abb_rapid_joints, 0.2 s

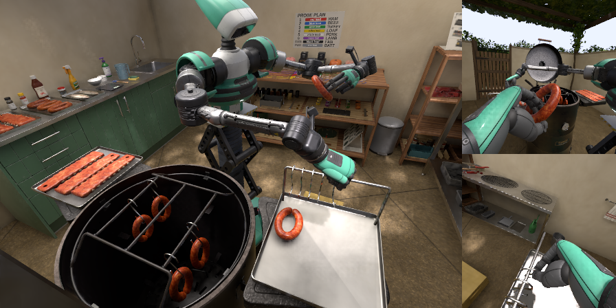R joints 90 43 -88 57 113 -55 -8, 647 -238 1123, -10 32 -94, 94 35 2, 0, tips 14 39 125, 17 49 125, 6 44 67, -10 41 60, -21 40 54. L joints 60 50 -46 85 142 -84 -27, 420 133 1231, -57 -56 -61, -37 83 -41, 19, tips 15 -30 124, 24 -65 125, 6 -64 125, -10 -43 56, -22 -42 51. Torso joints 378. Base. Camera 807 -778 1566, -61 57 -56, 71 70 -6
T_ROB_R: MoveAbsJ [89.7,43.2,-87.7,56.9,113.0,-55.2,-8.1], vmax, fine, tool0;
T_ROB_R: g_MoveTo 0.0;
T_ROB_R: Set_thumb [14.4,39.1,125.1];
T_ROB_R: Set_index [17.3,48.6,124.7];
T_ROB_R: Set_middle [6.3,43.6,67.3];
T_ROB_R: Set_ring [-9.7,41.4,60.0];
T_ROB_R: Set_little [-21.2,40.2,54.5];
T_ROB_L: MoveAbsJ [60.2,50.2,-46.0,84.8,142.2,-84.2,-27.3], vmax, fine, tool0;
T_ROB_L: g_MoveTo 19.3;
T_ROB_L: Set_thumb [15.1,-30.1,124.1];
T_ROB_L: Set_index [23.7,-64.7,125.1];
T_ROB_L: Set_middle [6.0,-64.1,124.8];
T_ROB_L: Set_ring [-9.8,-42.9,55.9];
T_ROB_L: Set_little [-22.1,-42.2,50.8];
Set_torso [377.7];
Set_base [0.0,0.0,0.0];

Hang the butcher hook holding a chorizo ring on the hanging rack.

T_ROB_R: MoveAbsJ [91.5,42.8,-86.9,55.8,112.8,-57.7,-7.8], vmax, fine, tool0;
T_ROB_R: Set_thumb [15.7,48.6,122.4];
T_ROB_R: Set_index [17.7,45.2,123.4];
T_ROB_R: Set_middle [6.3,43.6,67.2];
T_ROB_R: Set_ring [-9.8,40.9,59.9];
T_ROB_R: Set_little [-20.9,39.6,54.8];
T_ROB_L: MoveAbsJ [60.1,50.3,-46.0,84.9,142.3,-84.2,-27.3], vmax, fine, tool0;
T_ROB_L: g_MoveTo 4.8;
T_ROB_L: Set_thumb [16.0,-47.1,119.1];
T_ROB_L: Set_index [22.6,-55.8,122.5];
T_ROB_L: Set_middle [5.5,-56.2,121.9];
T_ROB_L: Set_ring [-9.9,-43.1,55.8];
T_ROB_L: Set_little [-21.8,-42.3,50.9];
